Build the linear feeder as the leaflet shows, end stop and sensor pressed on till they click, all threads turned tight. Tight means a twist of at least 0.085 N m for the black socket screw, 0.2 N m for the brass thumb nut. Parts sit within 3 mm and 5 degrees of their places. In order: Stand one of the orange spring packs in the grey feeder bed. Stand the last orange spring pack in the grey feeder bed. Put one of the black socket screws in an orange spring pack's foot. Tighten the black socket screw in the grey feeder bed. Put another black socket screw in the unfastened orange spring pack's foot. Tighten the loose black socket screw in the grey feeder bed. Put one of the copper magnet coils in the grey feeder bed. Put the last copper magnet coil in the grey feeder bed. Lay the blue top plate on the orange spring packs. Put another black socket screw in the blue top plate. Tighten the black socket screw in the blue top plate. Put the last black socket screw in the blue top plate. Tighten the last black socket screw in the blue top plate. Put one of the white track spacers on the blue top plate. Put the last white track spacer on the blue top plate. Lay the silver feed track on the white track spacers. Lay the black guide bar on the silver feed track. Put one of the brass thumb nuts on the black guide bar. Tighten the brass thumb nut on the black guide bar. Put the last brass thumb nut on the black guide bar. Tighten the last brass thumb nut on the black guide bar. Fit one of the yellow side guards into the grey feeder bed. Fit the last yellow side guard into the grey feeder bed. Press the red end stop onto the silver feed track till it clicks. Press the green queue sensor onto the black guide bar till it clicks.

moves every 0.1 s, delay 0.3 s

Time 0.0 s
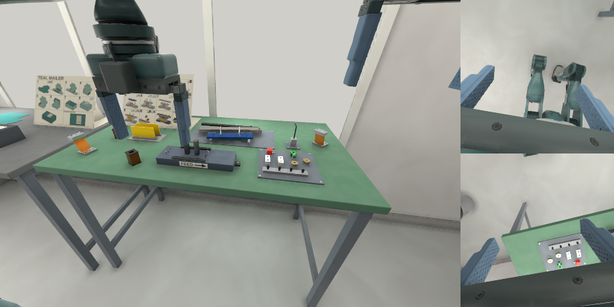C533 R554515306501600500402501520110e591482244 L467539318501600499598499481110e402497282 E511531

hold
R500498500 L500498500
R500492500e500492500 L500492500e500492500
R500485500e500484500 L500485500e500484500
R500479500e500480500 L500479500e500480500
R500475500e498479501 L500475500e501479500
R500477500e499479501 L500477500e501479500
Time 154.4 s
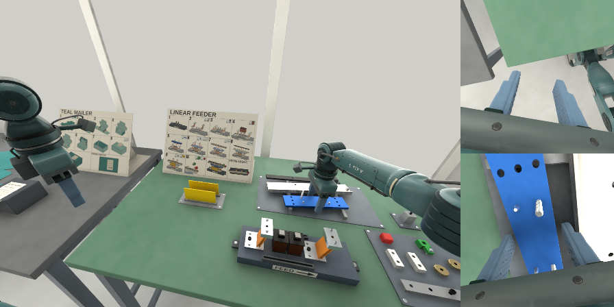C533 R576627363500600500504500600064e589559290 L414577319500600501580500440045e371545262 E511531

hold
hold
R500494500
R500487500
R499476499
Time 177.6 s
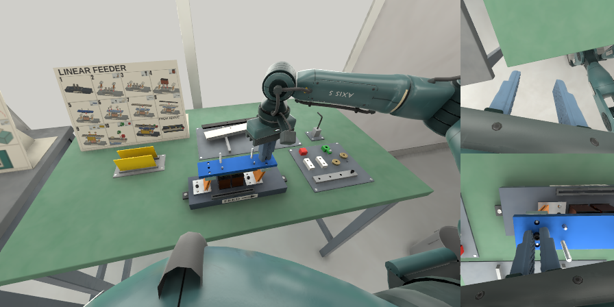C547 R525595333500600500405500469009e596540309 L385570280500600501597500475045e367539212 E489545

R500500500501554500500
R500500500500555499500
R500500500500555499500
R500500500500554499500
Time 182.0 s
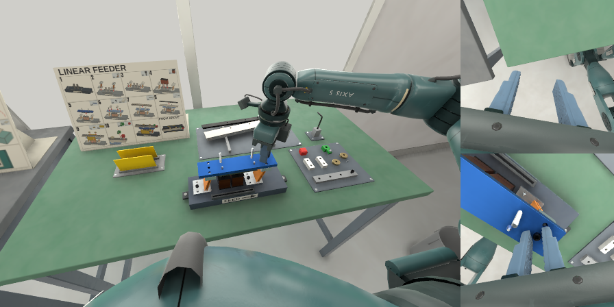C547 R525595333500600500538500592015e596539309 L385570280500600501597500475045e367539212 E489545

R500500500500447501500
R500500500500447501500e501497499
R500500500500447500500
R500499500500447500500
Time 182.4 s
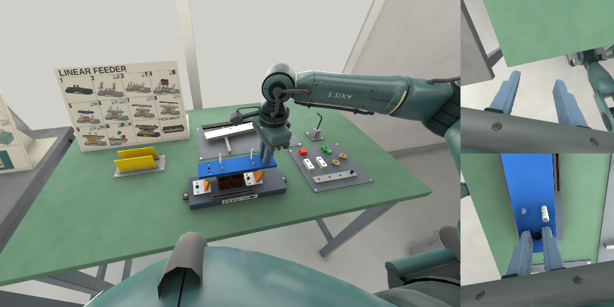C547 R525595333500600500460500592015e596541309 L385571280500600501597500475045e367540211 E489545

R500500500499447500500
R500500500499447500500
R500500500500447500500
R500500500500448500500e500498500
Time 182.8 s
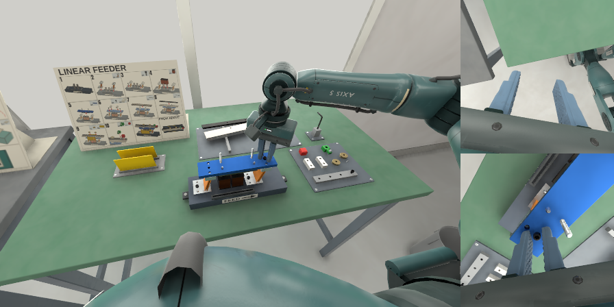C547 R525595333500600500406500534015e597540309 L385570280500600501597500475045e367539212 E489545

R500500500500447500500
R500500500500449501500
R500501500500462501500
R500500500500476500500
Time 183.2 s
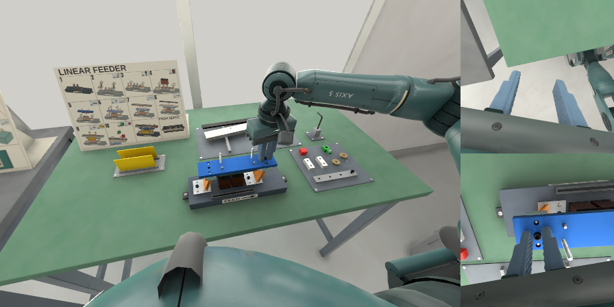C547 R525595333500600500410500456015e596540309 L385570280500600501597500475045e367539212 E489545

R500500500500489500500
R500500500500497500500
hold
R500500500500500500485
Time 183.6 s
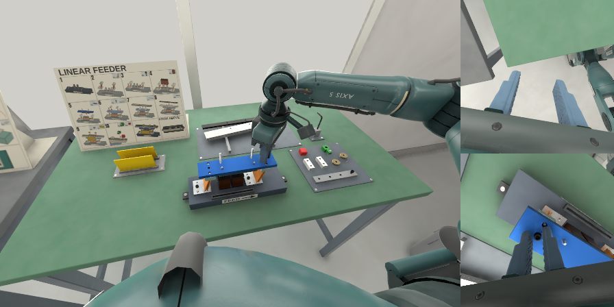C547 R525595333500600500450500414015e597541309 L385570280500600501597500475045e367539212 E489545

hold
hold
hold
hold
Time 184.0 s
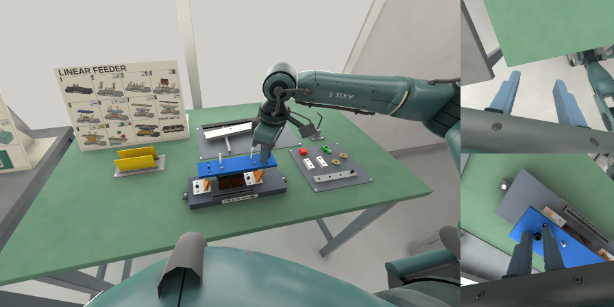C547 R525595333500600500452500412013e597541309 L385570280500600501597500475045e367539212 E489545

hold
R500500501500523499500
R500500501500546499500e498497501
R500500501500554500500
R500500501501554500500
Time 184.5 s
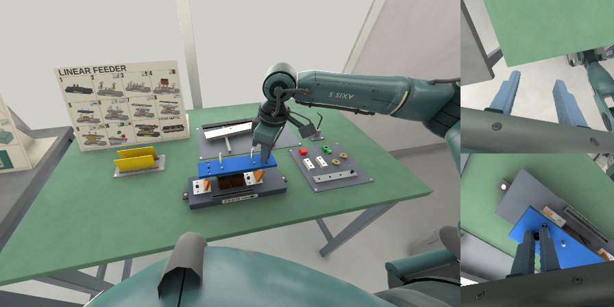C547 R525595333500600500448500415008e597541309 L385570280500600501597500475045e367539212 E489545

R500500501501554499500
R500500501500554499500
R500500501500555500500e499496500
R500500501501555500500
